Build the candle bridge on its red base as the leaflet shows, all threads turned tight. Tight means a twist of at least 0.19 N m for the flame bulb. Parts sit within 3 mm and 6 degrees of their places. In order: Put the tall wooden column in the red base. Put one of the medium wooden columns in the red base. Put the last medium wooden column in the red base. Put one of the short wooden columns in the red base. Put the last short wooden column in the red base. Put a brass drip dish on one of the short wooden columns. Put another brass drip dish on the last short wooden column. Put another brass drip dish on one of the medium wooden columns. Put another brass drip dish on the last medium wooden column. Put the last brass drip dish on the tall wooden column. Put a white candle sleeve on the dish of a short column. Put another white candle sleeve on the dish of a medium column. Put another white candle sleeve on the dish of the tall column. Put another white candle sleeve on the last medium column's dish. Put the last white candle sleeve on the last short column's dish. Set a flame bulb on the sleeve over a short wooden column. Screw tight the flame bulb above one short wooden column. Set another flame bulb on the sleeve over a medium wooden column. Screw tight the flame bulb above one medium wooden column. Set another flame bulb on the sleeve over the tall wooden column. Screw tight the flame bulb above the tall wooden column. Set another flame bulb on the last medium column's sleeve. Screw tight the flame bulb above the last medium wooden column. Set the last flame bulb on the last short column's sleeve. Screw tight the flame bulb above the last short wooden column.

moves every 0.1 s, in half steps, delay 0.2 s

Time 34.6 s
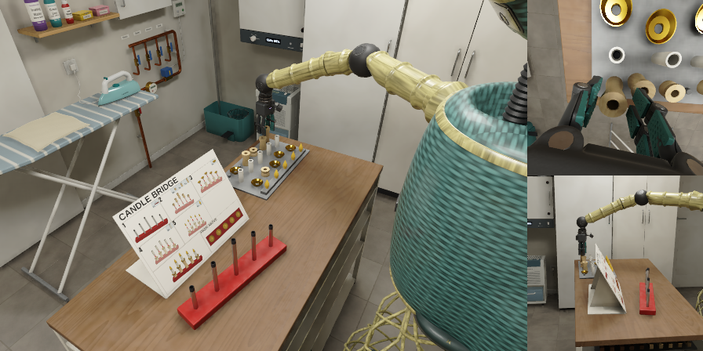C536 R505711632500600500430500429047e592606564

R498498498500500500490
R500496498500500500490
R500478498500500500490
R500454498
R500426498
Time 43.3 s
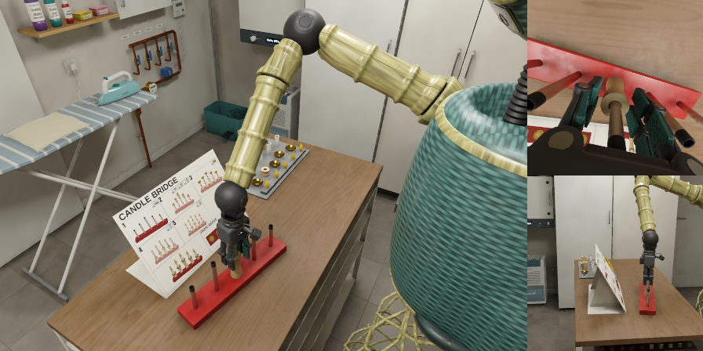C536 R478706430499600499430499429048e529564500

R500470500
R500442500e521468514
R500418498e531456518
R500404500e537448517
R502406500e537450515
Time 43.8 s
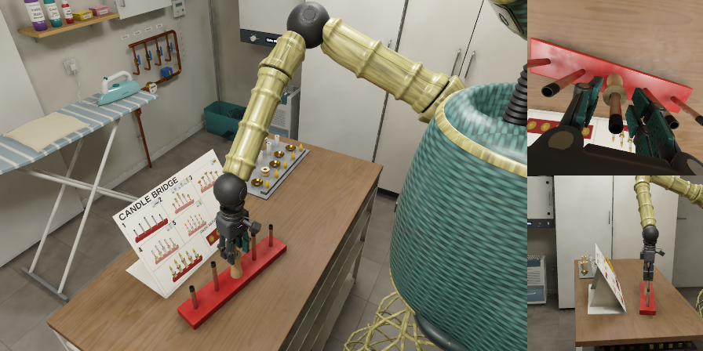C536 R477694430499600499430499429048e533558502

R503422514e538460525
R509444541e541470537
R515468569500500498500e548484554
R517486594e553494564
R518498606e555504570
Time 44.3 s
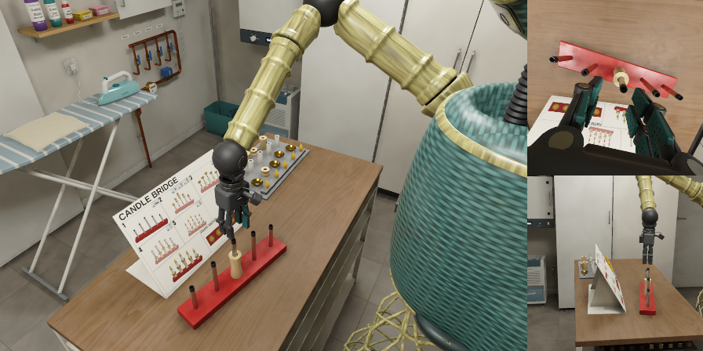C536 R479676438499600499430499429048e545547511

R516504610502498500500e555508570
R514510607e553512564
R512514605500498498500e551514560
R510514605500498498500e550518556
R510514609e550520554
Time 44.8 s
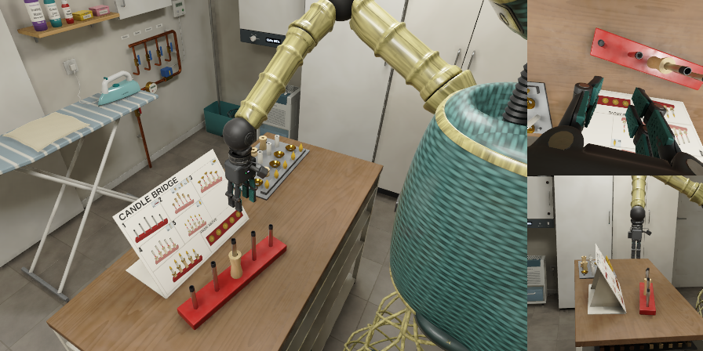C536 R484677467500600499431499427048e560550529

R508516607502498500500e548522550
R506516607502498500500e547522546
R504518607502498500500e545524544
R502518606e543526541
R502518606502498500500e539528537
